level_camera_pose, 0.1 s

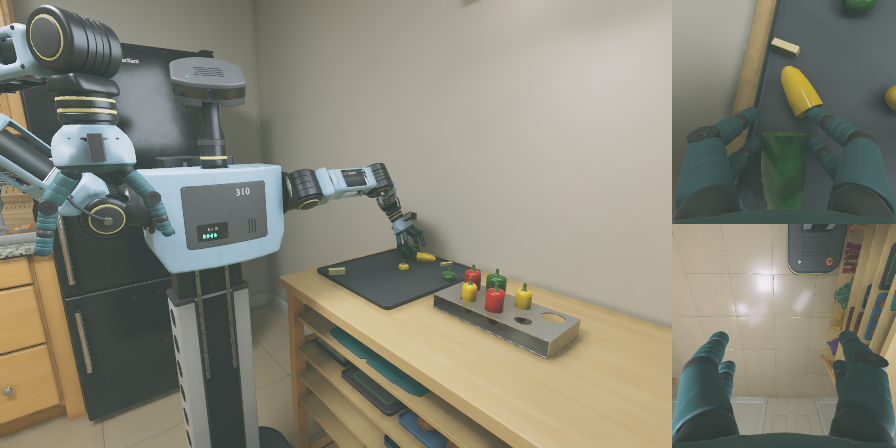R -295 111 435, 0 100 0, 80 0 60, 112, tips 19 -66 131, 19 66 131, -19 66 131, -19 -66 131. L 315 423 1340, 50 81 -31, -70 17 -69, 50, tips 19 33 131, 19 -33 131, -19 -33 131, -19 34 131. Base. Camera 1330, 0 23 97, 100 1 0
R426528359500600500580500560112t500500500i500500500m500500500r500500500 L579606585550581469430517431050t500500500i500500500m500500500r500500500 B500500500

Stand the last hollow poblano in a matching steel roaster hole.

L579606585550581469430517431045t500499500i500501500m500501500r500499500
